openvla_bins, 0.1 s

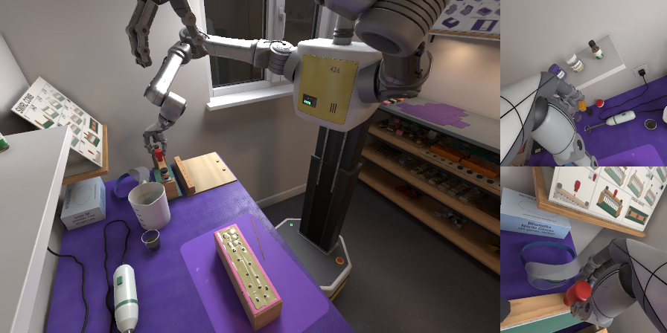R -388 -61 989, 1 82 57, -98 -10 17, 24, tips 15 29 134, 26 70 135, 7 69 134, -11 44 65. L -148 -218 450, 1 82 58, 74 -39 54, 104, tips 9 10 133, 25 -112 135, 6 -113 135, -11 -113 131. Base. Camera 687, -1 -82 -58

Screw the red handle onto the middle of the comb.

128 128 128 128 165 152 21 128 128 128 128 128 128 128 128 128 128 128 127 128 128 128 128 128 128 255 128 128 128 128 128 128 128 128 128 128 128 128 128 128 128
